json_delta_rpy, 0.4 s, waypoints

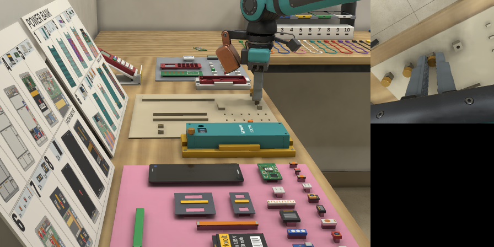R 680 -516 850, 0 0 -100, 1 100 0, 12. Camera 606 818 1208, 18 -93 -31, -98 -19 1

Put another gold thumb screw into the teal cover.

{"arm": {"position": {"x": 0.0, "y": 0.0, "z": 30.0}, "rotation": {"roll": -0.1, "pitch": 0.3, "yaw": 0.0}, "grip": 0.01}}
